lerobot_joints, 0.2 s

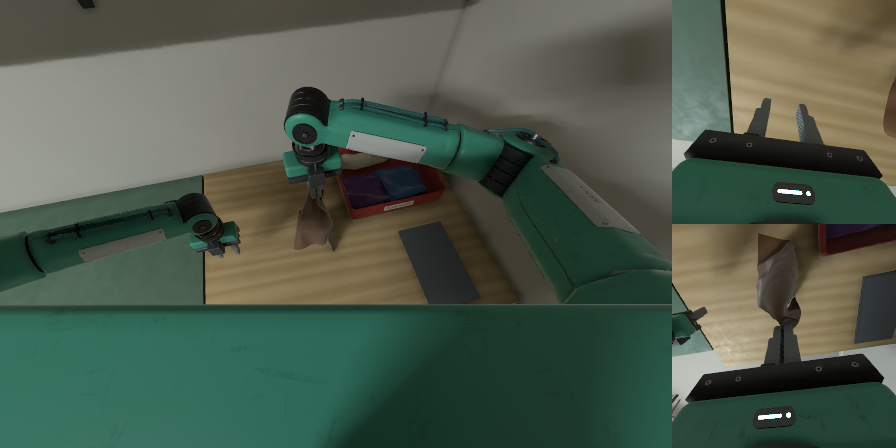R joints 69 12 -78 102 70 -100 71, 496 48 316, 1 0 -100, 24 -97 0, 3. L joints 45 60 -81 112 57 -71 70, 435 313 109, 0 0 -100, 24 -97 0, 37. Torso joints 822. Base. Head 0 60. Camera 123 2 816, 50 0 -87, 0 -100 0
{"right_j1.pos": 68.8, "right_j2.pos": 12.3, "right_j3.pos": -77.9, "right_j4.pos": 101.6, "right_j5.pos": 70.1, "right_j6.pos": -100.5, "right_j7.pos": 71.1, "right_grip.pos": 2, "left_j1.pos": 44.8, "left_j2.pos": 60.3, "left_j3.pos": -81.1, "left_j4.pos": 112.4, "left_j5.pos": 56.7, "left_j6.pos": -71.0, "left_j7.pos": 70.2, "left_grip.pos": 33, "t1.pos": 822.0, "forward.pos": 0.0, "left.pos": 0.0, "turn_left.pos": 0.0, "pan.pos": -0.1, "tilt.pos": 59.9}

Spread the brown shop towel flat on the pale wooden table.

{"right_j1.pos": 70.7, "right_j2.pos": 10.8, "right_j3.pos": -80.3, "right_j4.pos": 102.5, "right_j5.pos": 71.9, "right_j6.pos": -99.2, "right_j7.pos": 74.4, "right_grip.pos": 3, "left_j1.pos": 44.8, "left_j2.pos": 60.3, "left_j3.pos": -81.2, "left_j4.pos": 112.3, "left_j5.pos": 56.7, "left_j6.pos": -71.0, "left_j7.pos": 70.2, "left_grip.pos": 33, "t1.pos": 822.6, "forward.pos": 0.1, "left.pos": -0.2, "turn_left.pos": 0.0, "pan.pos": 0.0, "tilt.pos": 60.0}
